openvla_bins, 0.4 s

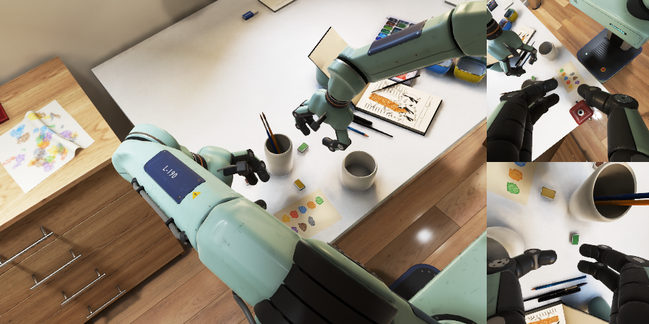R 199 -70 1089, -10 43 90, -72 -65 24, 34, tips 0 -29 159, 15 27 160, -15 28 160. L 27 58 816, 62 23 75, 7 94 -34, 34, tips 0 29 177, 15 -27 178, -15 -27 178. Camera 975, -10 -54 -83

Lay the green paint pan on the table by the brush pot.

164 121 69 138 113 136 57 128 128 128 128 128 128 128 128 128 128 128 128 128 128 128 57 128 128 128 128 128 128 128 128 128
